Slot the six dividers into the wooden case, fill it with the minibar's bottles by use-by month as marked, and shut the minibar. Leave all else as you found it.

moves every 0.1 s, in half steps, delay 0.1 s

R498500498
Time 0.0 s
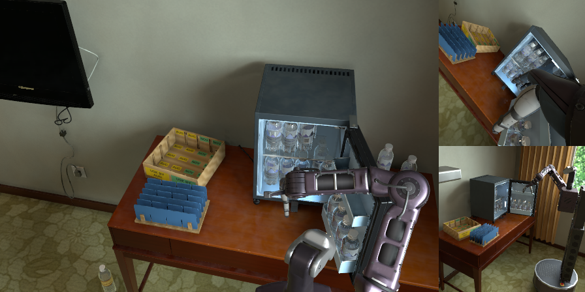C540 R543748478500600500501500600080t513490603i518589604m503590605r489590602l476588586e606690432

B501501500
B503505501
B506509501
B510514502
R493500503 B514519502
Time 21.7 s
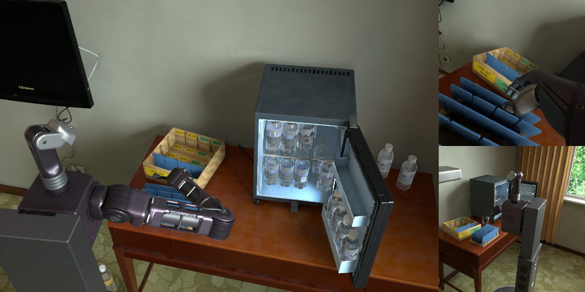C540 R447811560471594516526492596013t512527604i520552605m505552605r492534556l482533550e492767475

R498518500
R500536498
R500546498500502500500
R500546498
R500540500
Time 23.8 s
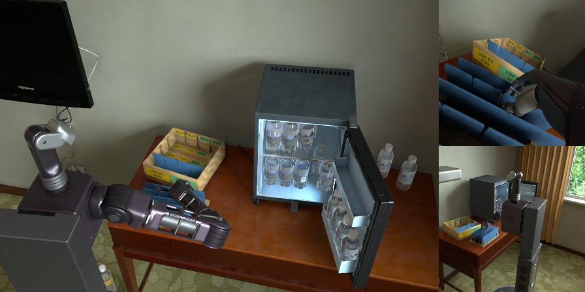C540 R448827560471594516527492596010t513528604i520551606m505550605r492534556l482533550e488776473

Ri500494500m500495500
Rt500504500i500494500m500495500
Rt500504500i500494500m500495500
Rt500501500i500497500m500499500
Rt501505498i499497498m500498498r500500499
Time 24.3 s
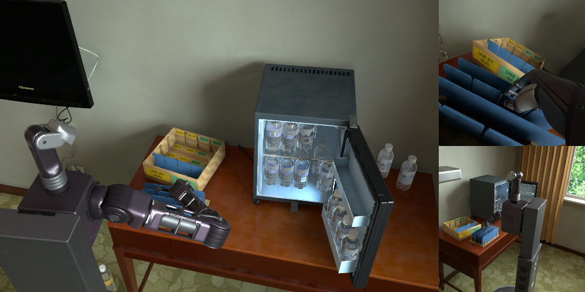C540 R448827560471594516527492596001t512531605i520544606m505545606r492534556l482533550e488776473

Rt501510496i499496497m500496497r500500497l500500498
Rt501513495i499495497m499495497l501500498
Rl501500498
Ri498494498r500500498l501500498
Rm500495497r500500498
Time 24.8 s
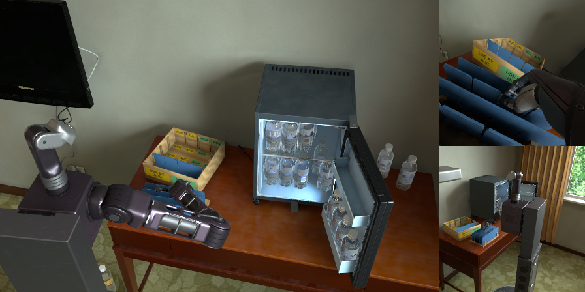C540 R448827560471594516527492596000t512533604i520544605m505544605r492534553l483533548e488776473

Rr500500498l500500498
hold
Rr500500498l500500498
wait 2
R498478500r500501498l500501499
R498456500
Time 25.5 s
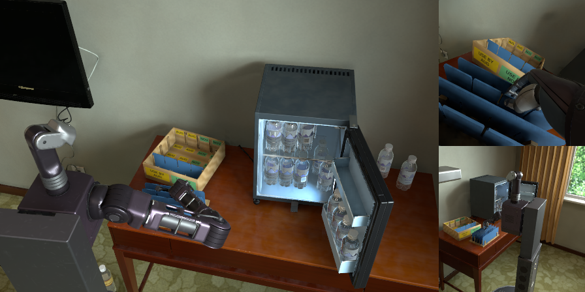C540 R448825560471594516527492596000t512533604i519544605m505544605r492534549l482533544e489775473

R498442502
R498436502
R498420500
R500410502
R503412517
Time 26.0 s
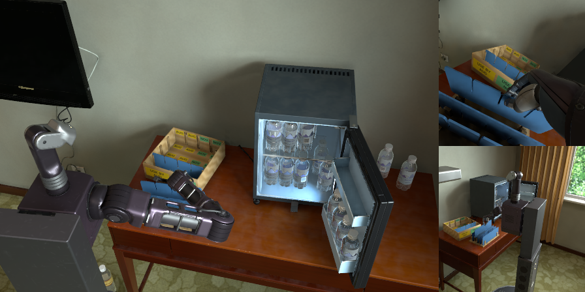C540 R448807560471594516527492596000t512533604i519544605m505544605r492535548l482534544e493766475

R508424536500502502500
R518456564500504502500
R528484588500506502500
R532498599500508502500
R534500601502508502500
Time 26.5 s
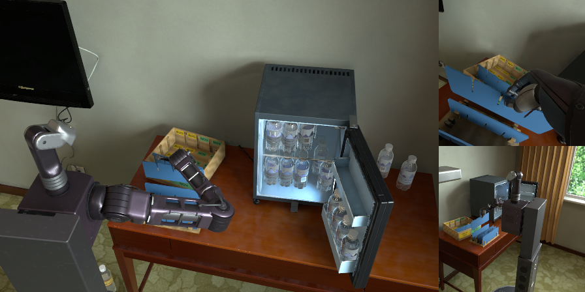C540 R452797575470594516530493595000t512533604i519544605m505544605r492535548l482534544e489770488

R532502601502508500500
R532502599502508500500
R532502601502508500500
R532502599502508500500
R532502597502508500500
